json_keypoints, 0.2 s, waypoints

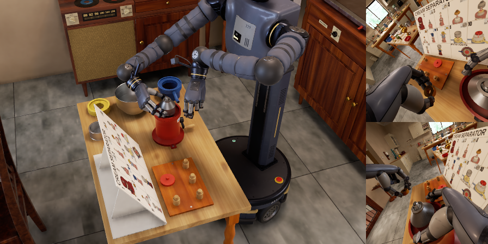R 537 15 166, -66 56 -50, 64 77 0, 89, tips 15 -5 124, 23 99 125, 6 99 125, -10 40 66, -21 39 59. L 496 139 195, 0 0 -100, -76 -65 0, 21, tips 15 -29 123, 24 -66 125, 6 -65 124, -10 -42 56, -22 -41 51. Base. Camera 1229 1145 1228, -43 -62 -66, -82 57 0
{"right": {"points": [616.5, -51.7, 225.4, 501.9, -26.2, 165.7, 571.8, 56.9, 165.8], "thumb": [14.8, -4.8, 124.3], "index": [23.4, 98.7, 124.9], "middle": [6.3, 98.9, 124.9], "ring": [-9.7, 40.3, 66.0], "little": [-21.2, 38.9, 59.4]}, "left": {"points": [495.7, 138.8, 315.3, 480.0, 125.2, 195.3, 511.5, 152.0, 195.3], "thumb": [14.8, -29.1, 123.4], "index": [23.8, -66.3, 125.3], "middle": [5.8, -64.6, 124.2], "ring": [-9.8, -42.4, 56.1], "little": [-21.8, -41.3, 51.0]}, "base": [0.0, 0.0, 0.000]}

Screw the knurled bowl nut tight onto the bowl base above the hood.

{"right": {"points": [616.6, -51.8, 225.4, 502.1, -26.1, 165.7, 571.9, 56.7, 165.8], "thumb": [14.7, -4.4, 123.9], "index": [23.5, 99.1, 125.5], "middle": [6.4, 98.7, 124.9], "ring": [-9.7, 40.4, 66.2], "little": [-20.9, 38.9, 58.9]}, "left": {"points": [509.1, 91.9, 341.2, 499.0, 82.9, 221.2, 519.3, 100.2, 221.1], "thumb": [17.8, -43.1, 119.5], "index": [22.4, -57.0, 122.8], "middle": [5.7, -60.5, 122.8], "ring": [-9.9, -42.4, 55.8], "little": [-21.1, -40.5, 51.8]}, "base": [-0.2, 0.0, 0.000]}
